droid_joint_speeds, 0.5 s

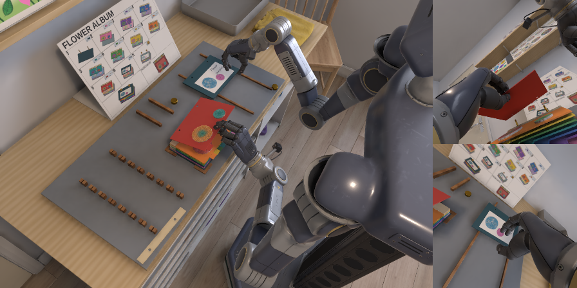R joints 19 27 -9 104 9 -94 -5, 520 -262 128, 0 0 -100, 100 -1 0, 30, tips 15 24 124, 23 69 125, 7 69 125, -10 40 66, -22 39 59. L joints 51 17 -128 83 -109 -84 112, 426 -7 131, 99 -1 -14, -14 2 -99, 0, tips 15 -42 123, 21 -53 125, 5 -51 125, -10 -43 56, -22 -42 51. Torso joints 601. Base. Camera 161 547 941, 24 -51 -83, -85 -53 7

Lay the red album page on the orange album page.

[0.00, 0.00, 0.00, 0.00, 0.00, 0.00, 0.00, 0.69, 0.000, 0.000, 0.000, 0.000, 0.000, 0.000, 0.000, 0.000, 0.000, 0.000, 0.000, 0.000, 0.000, 0.000, 0.000, -0.03, 0.01, 0.01, -0.08, -0.05, -0.03, 0.05, 1.00, 0.000, 0.000, 0.000, 0.000, 0.000, 0.000, 0.000, 0.000, 0.000, 0.000, 0.000, 0.000, 0.000, 0.000, 0.000, 0.000, 0.000, 0.000, 0.000]
